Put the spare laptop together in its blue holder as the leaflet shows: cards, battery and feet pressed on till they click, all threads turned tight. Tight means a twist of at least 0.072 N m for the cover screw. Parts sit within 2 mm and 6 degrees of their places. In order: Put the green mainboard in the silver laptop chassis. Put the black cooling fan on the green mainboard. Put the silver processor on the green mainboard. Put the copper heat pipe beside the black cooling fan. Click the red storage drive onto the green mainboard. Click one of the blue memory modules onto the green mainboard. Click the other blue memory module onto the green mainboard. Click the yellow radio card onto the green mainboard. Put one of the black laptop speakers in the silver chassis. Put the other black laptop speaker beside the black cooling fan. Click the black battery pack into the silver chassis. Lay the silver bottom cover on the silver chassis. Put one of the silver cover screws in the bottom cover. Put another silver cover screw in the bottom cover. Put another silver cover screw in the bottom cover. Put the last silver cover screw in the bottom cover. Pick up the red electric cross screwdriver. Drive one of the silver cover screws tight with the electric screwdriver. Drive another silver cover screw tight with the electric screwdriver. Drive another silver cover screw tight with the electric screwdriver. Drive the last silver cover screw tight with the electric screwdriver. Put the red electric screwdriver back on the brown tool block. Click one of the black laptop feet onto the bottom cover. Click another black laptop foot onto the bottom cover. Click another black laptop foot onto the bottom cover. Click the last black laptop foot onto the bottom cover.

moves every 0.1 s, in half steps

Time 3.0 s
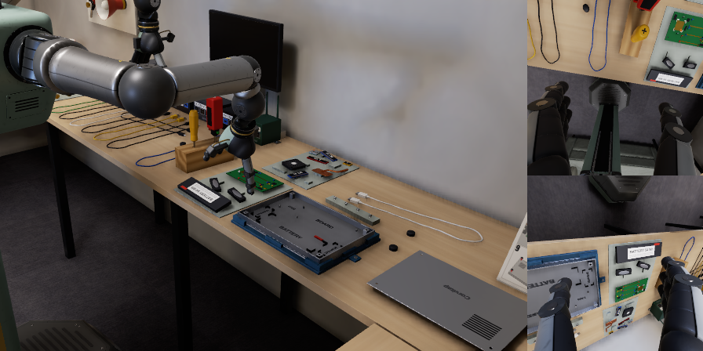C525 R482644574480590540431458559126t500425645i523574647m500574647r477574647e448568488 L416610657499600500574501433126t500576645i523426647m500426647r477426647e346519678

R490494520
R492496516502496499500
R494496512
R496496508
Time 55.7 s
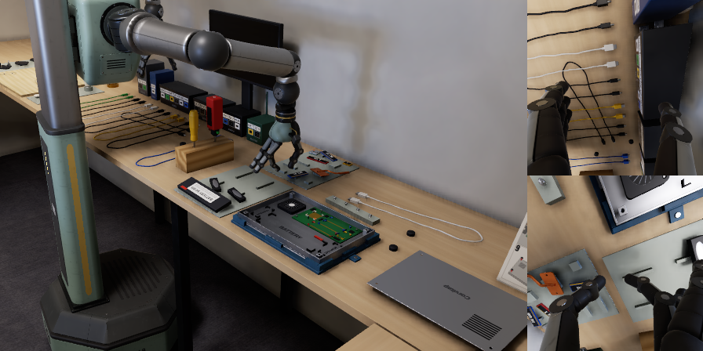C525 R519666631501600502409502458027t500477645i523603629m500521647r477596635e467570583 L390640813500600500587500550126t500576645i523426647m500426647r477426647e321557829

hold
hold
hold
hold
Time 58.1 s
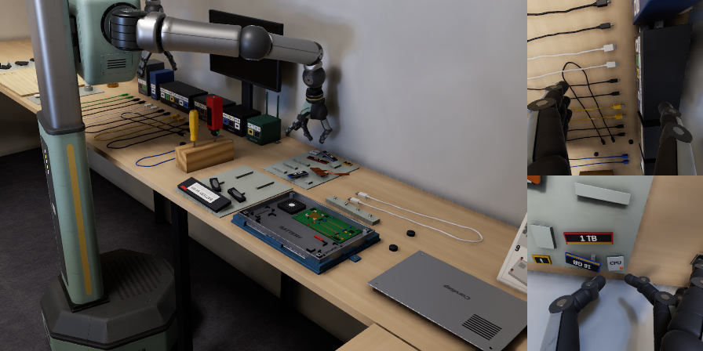C525 R549670703510598515418500557027t500477645i523603629m500522647r477596635e493576640 L390641814500600500587500550126t500576645i523426647m500426647r477426647e321557829

hold
R499498496502500499500
hold
hold
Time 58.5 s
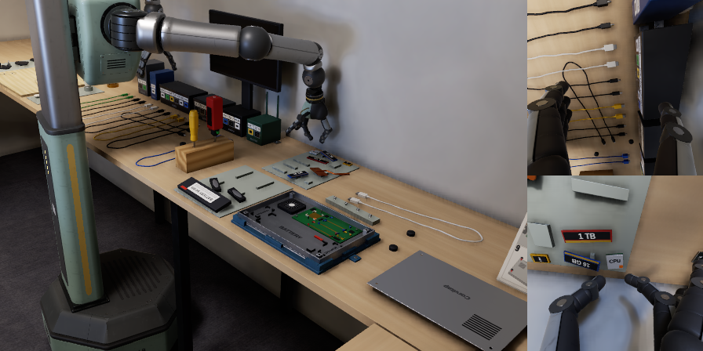C525 R549670703511598516418500557027t500477645i523603629m500522647r477596635e493576640 L390640813500600500587500550126t500576645i523426647m500426647r477426647e321557829

hold
R497508500
R496518498500502500500
R494528499
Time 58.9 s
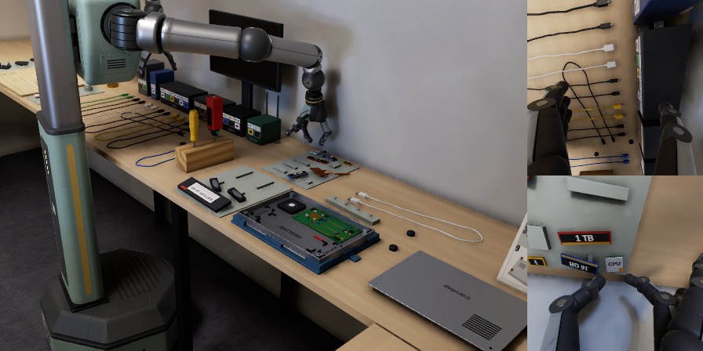C525 R549673703511598516418500557027t500477645i523603629m500521647r477596635e493577640 L390640813500600500587500550126t500576645i523426647m500426647r477426647e321557829

R496530501499502498500
R497526502
R498518501
R500512500
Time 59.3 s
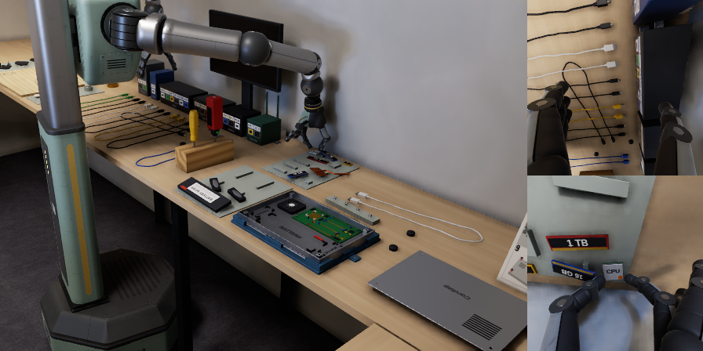C525 R549678704511598515418501558027t500477645i523603629m500522647r477596635e493580642 L390640813500600500587500550126t500576645i523426647m500426647r477426647e321557829

R499510498
R499506498
R499504498
hold
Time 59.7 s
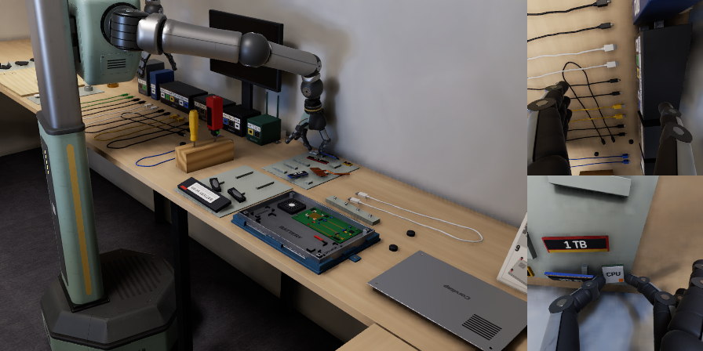C525 R549680704511598515418501558027t500477645i523603629m500522647r477596635e493581643 L390640813500600500587500550126t500576645i523426647m500426647r477426647e321557829

hold
hold
hold
hold
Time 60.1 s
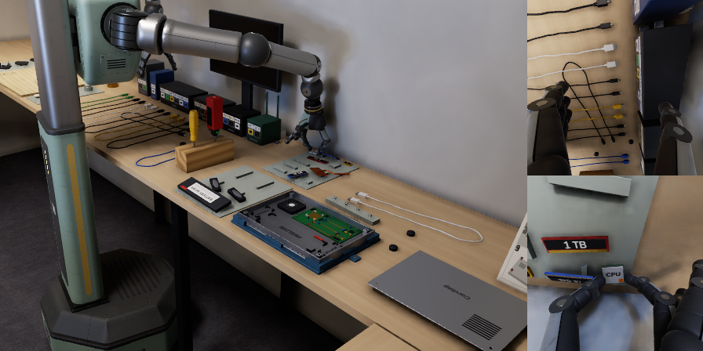C525 R549680704511598515418501558027t500477645i523603629m500522647r477596635e493582643 L390640813500600500587500550126t500576645i523426647m500426647r477426647e321557829

hold
hold
hold
hold
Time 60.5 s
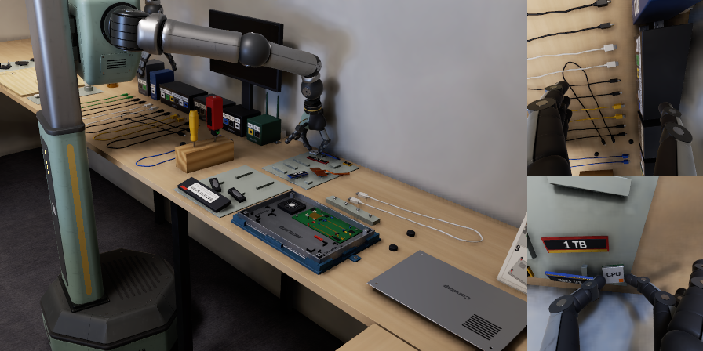C525 R549680704511598515418501558027t500477645i523603629m500522647r477596635e493582643 L390640813500600500587500550126t500576645i523426647m500426647r477426647e321557829

hold
hold
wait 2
Rt500503500m500497500r500507494
Rt500505500m500495500
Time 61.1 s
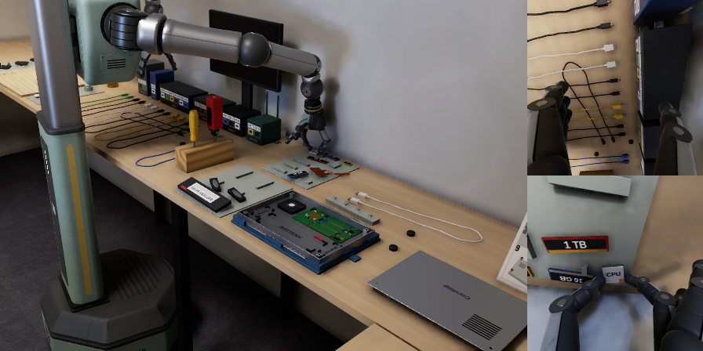C525 R549680704511598515418501558025t500478645i523603629m500520647r477597634e493582643 L390640813500600500587500550126t500576645i523426647m500426647r477426647e321557829

Rt500505500m500495500
Rt500505500m500494500
Rt500502499i500499501m500495498r500502498
Rt500502499i500495504r500499500
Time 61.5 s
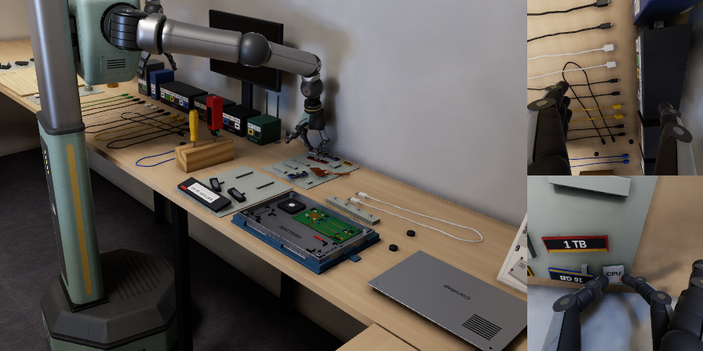C525 R549680704511598515418501558017t500482645i523602629m500516646r477600632e493581643 L390640813500600500587500550126t500576645i523426647m500426647r477426647e321557829

R499500498t500504499i500494505m500493498r500498502
Rt500504499i500494505r500498502
Ri500494505m500495499r500499501
Rt500503499i500494505r500499501
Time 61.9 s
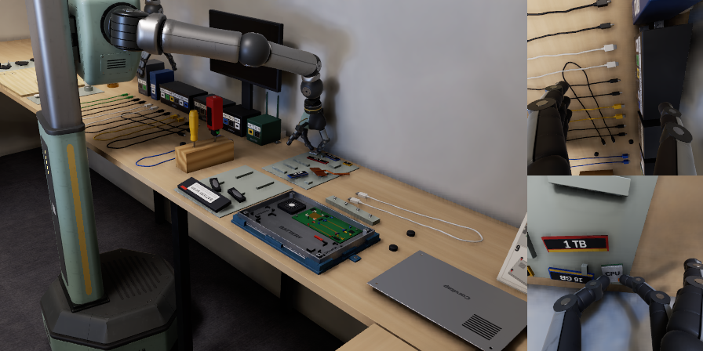C525 R549680704511598515418501558013t500483644i523596634m500514646r477597634e493581643 L390640813500600500587500550126t500576645i523426647m500426647r477426647e321557829

Ri500493505m500495498r500498501
R499498498i500495503r500498502
Ri500498501
R499494498i500498501m500496499r500497502
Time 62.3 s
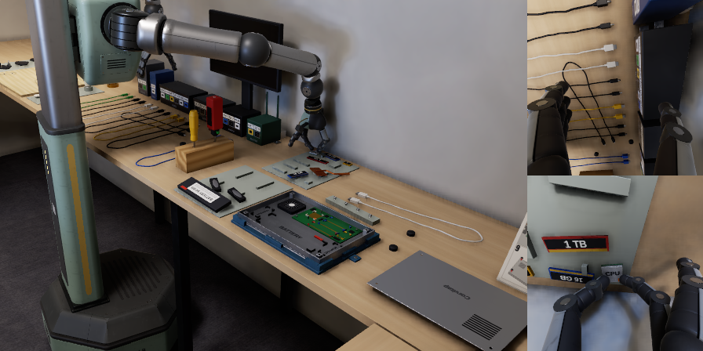C525 R549680704511598515418501558013t500483644i523590639m500514646r477594636e493581643 L390640813500600500587500550126t500576645i523426647m500426647r477426647e321557829

R499492498t500502499m500497499r500498501
R499488498i500499500r500499500
R499486498i500501500r500499500
R499482498i500502499r500498501
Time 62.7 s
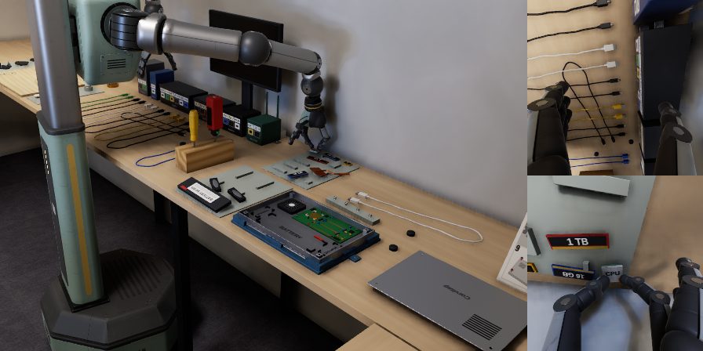C525 R549678704511598515418501558013t500483644i523590639m500514646r477592637e493580643 L390640813500600500587500550126t500576645i523426647m500426647r477426647e321557829

R498478497
R498478497
R499482498
R497490500
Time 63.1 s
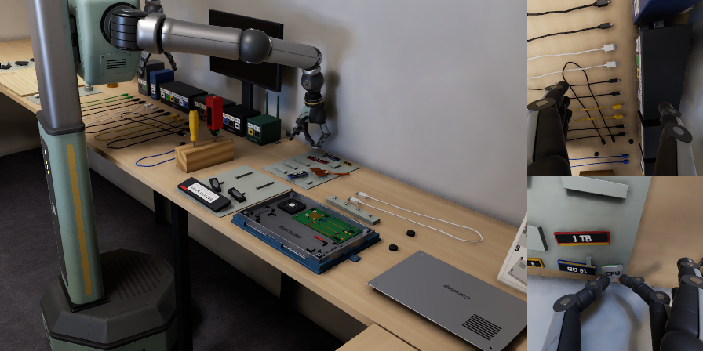C525 R549674704512598515418501558013t500483644i523591639m500514646r477590638e493578641 L390640813500600500587500550126t500576645i523426647m500426647r477426647e321557829

hold
hold
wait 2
R499484498
R498470494500504500500
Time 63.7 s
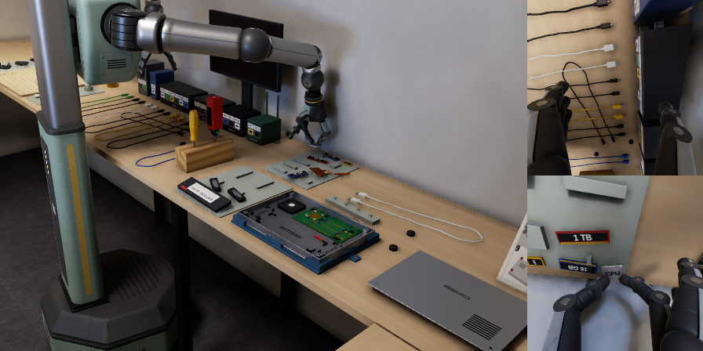C525 R549672704511598515419501558013t500483644i523591638m500514646r477590638e493578641 L390640813500600500587500550126t500576645i523426647m500426647r477426647e321557829

R496464471500524500500e502482476
R494468445500544500500e497484452
R492478429500552500500e493492443
R492484426500556500500
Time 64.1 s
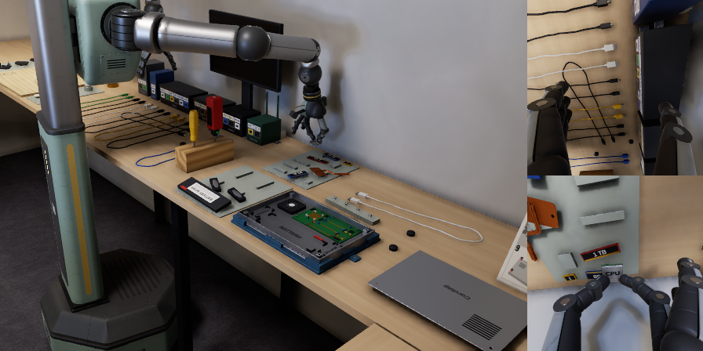C525 R548666692516598511441501581013t500483644i523591638m500514646r477590638e492574631 L390640813500600500587500550126t500576645i523426647m500426647r477426647e321557829

R491492424500558500500
R491496427500558500500
R491498424498558501500t500503499i500499500m500496498
R491498424500558500500i500498501m500495498r500498501
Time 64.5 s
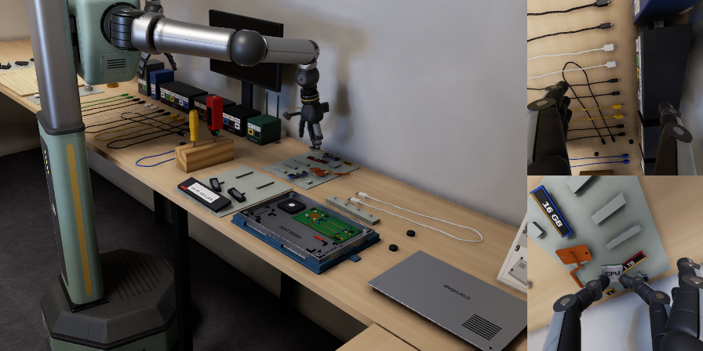C525 R546665676518598503481501598013t500483644i523590639m500514646r477590638e489575620 L390640813500600500587500550126t500576645i523426647m500426647r477426647e321557829

R491498424500558500500i500498501r500498502
R491498424501558502500i500498501r500497502
R492500429500556500500i500498501
R491500427498556501500i500498501
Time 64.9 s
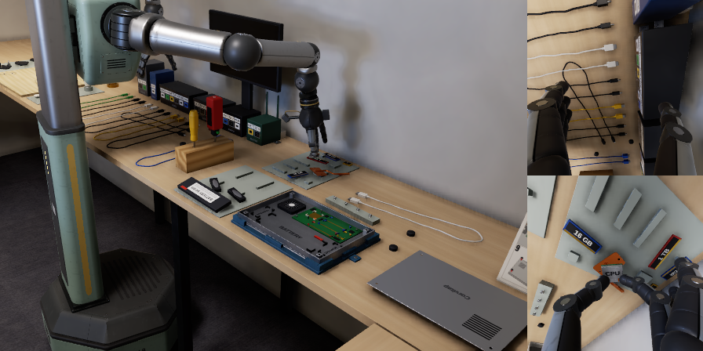C525 R545666659517598495525500597013t500483644i523587640m500514646r477587640e486576611 L390640813500600500587500550126t500576645i523426647m500426647r477426647e321557829

R492498426500558500500t500502500i500501500m500497499r500501500e488494474
R493496428500556500500i500502499r500502499e490482477
R492498426500558500500r500502498e492486479
R492498426500558500500i500502499r500502498e490492480
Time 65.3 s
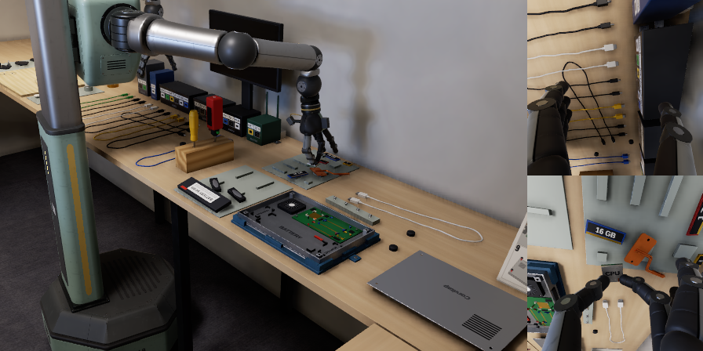C525 R544666643513598489563500578013t500483645i523589639m500514646r477588640e483574605 L390641813500600500586500550126t500576645i523426647m500426647r477426647e321557829

R491496424500558500500e490488480
R491498424500558500500e492490483
R491500424500558500500e492490483
R492498429500556500500e492492486
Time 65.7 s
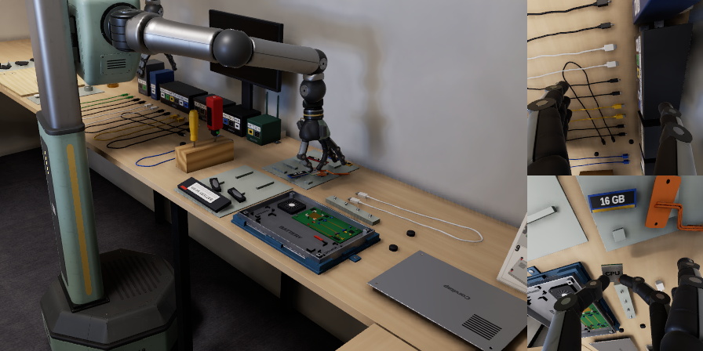C525 R542665627507599484590501543013t500483645i523591638m500514646r477590638e481572600 L390640813499600500587500550126t500576645i523426647m500426647r477426647e321557829

R492498426500558500500
R492498426500556500500
R492498426500556500500e494494489
R492498426500556500500e495488494
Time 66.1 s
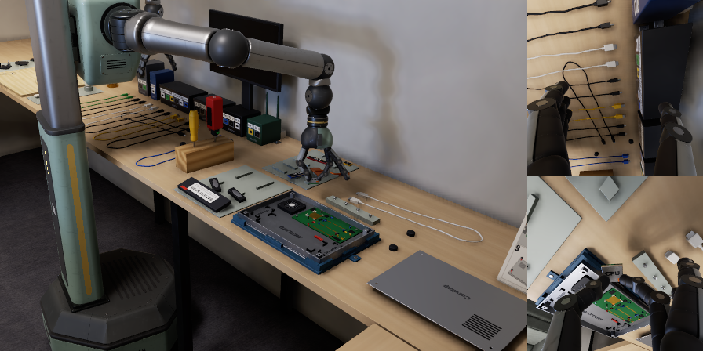C525 R541666611499599483600501501013t500483645i523591639m500514646r477590638e478571596 L391640813500600500587500550126t500576645i523426647m500426647r477426647e321557829

R493496428500556500500e498492497
R492498426500558500500e499500496
R492502429499556498500e500504497
R491504427499558498500
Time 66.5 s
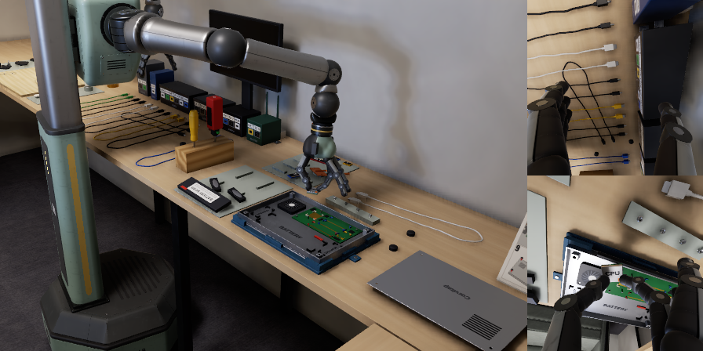C525 R539666594492599485591501458013t500483645i523591639m500514646r477590638e477570595 L391640813500600500587500550126t500576645i523426647m500426647r477426647e321557829

R492508429500556500500
R490512430500554500500
R493510443500544497500
R496506461500532497500
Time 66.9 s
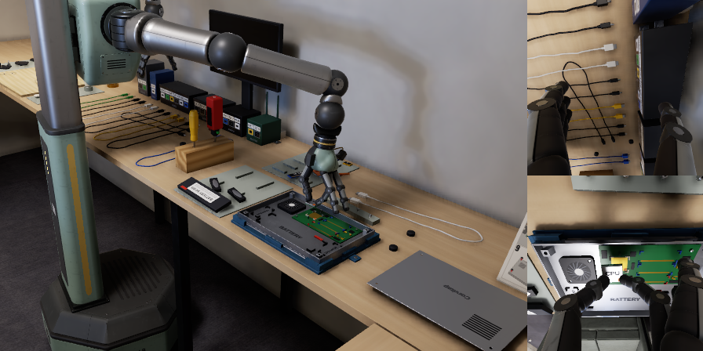C525 R538669581488599490570501429013t500483645i523591639m500514646r477590638e478573596 L391640813499600500587500550126t500576645i523426647m500426647r477426647e321556829

R496500478500518500500
hold
hold
hold
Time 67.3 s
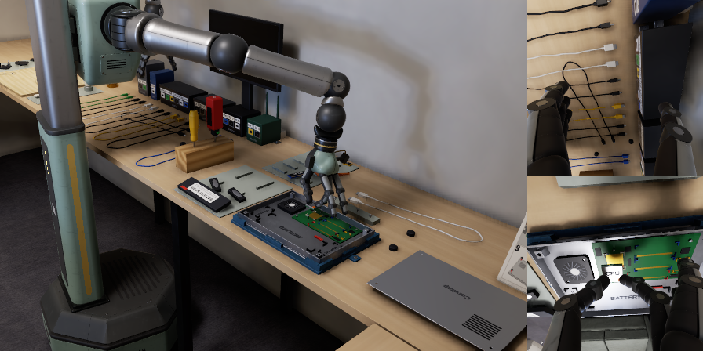C525 R538669579487599490566501425013t500483645i523591639m500514646r477590638e479574597 L391640813499600500587500550126t500576645i523426647m500426647r477426647e321556829

R497498500
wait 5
R494496502
hold
hold
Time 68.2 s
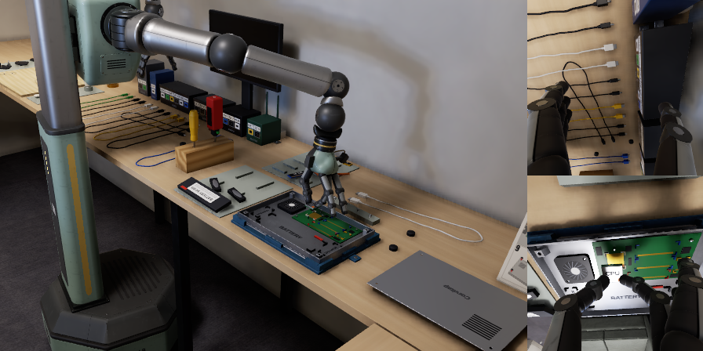C525 R538669579487599490567501425013t500483645i523591639m500514646r477590638e478574597 L391640813499600500587500550126t500576645i523426647m500426647r477426647e321556829

R498498501
hold
R498500501
R504508499
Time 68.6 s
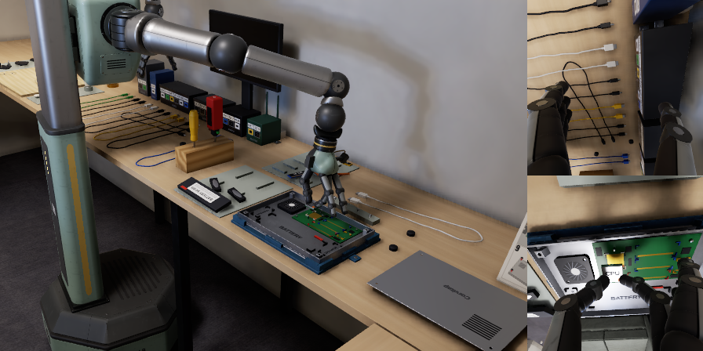C525 R538669579487599490567501425013t500483645i523591639m500514646r477590638e479574597 L391640813499600500587500550126t500576645i523426647m500426647r477426647e321556829

R509518498503498500500
R506520498
R500516500
R497512500
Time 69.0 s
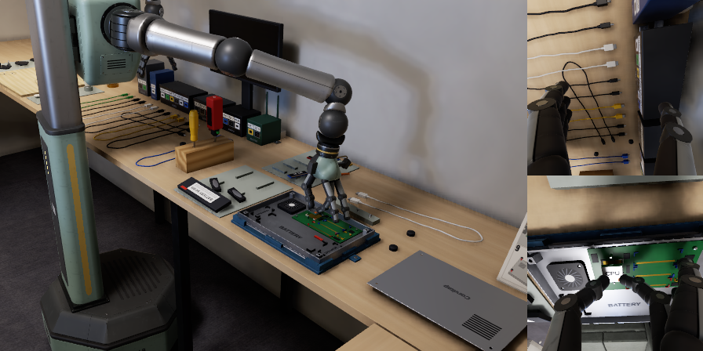C525 R540673579487599491567502426013t500483645i523591639m500514646r477590638e481578602 L391640813499600500587500550126t500576645i523426647m500426647r477426647e321556829

R496508501
R498504501
R498500501
hold
